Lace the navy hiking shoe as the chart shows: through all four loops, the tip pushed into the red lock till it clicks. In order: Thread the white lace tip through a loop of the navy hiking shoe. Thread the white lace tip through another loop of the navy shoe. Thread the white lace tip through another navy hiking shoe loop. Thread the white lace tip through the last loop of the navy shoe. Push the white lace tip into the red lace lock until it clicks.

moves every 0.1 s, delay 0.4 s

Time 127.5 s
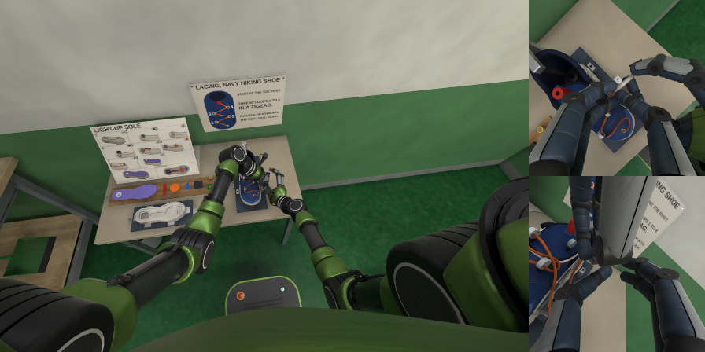C560 R506714377475503597569430519012t500485646i512514646m488513646e552657253 L496713375522587544576513436000t500506645i512492647m488499646e452647278 E492560

R509499496498499500500 L492500498499499501500
R507499498495496500500 L488500498499498503500
R502499501491492501500 L485499498499497505500
R497499504488489501500 L483499499499496507500
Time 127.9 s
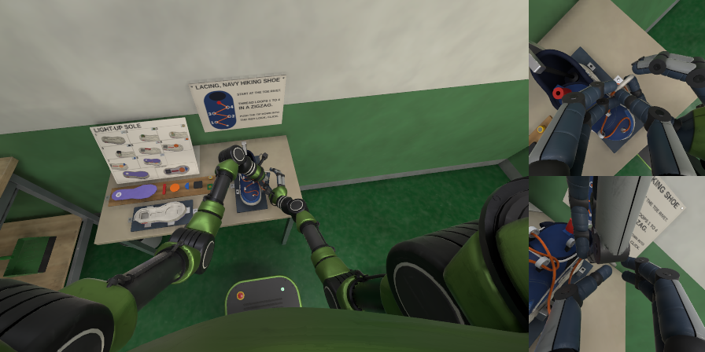C560 R507714376476503597569430519012t500485646i512514646m488514646e552657253 L495713375522587544576513436000t500506645i512492647m488499646e451648278 E492560

R492500506485486501500 L482499500498495508500
R490501506484485500500 L482500500498494509500
R489500507483485500500 L482499500498494510500
R489500507483485500500 L482499499498494510500
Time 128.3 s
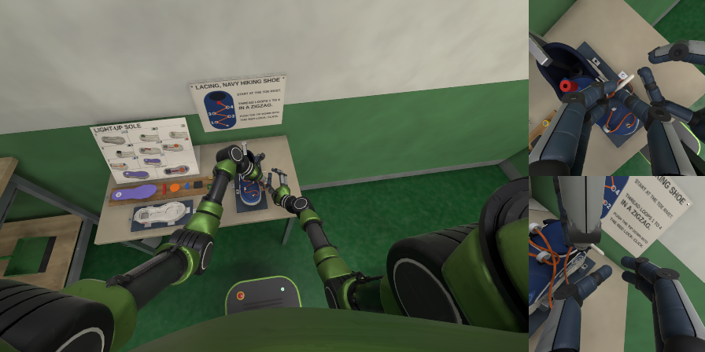C560 R508714377468511594568433530012t500485646i512514646m488514646e552657254 L491713375517588544577516438000t500506645i512492647m488499646e451648278 E492560

R489500507483485501500 L482499499498494510500
R489500507483485501500 L482500500498494510500
R489500507483484501500 L482500501498494510500
R488501508483484501500 L484502502498495508500
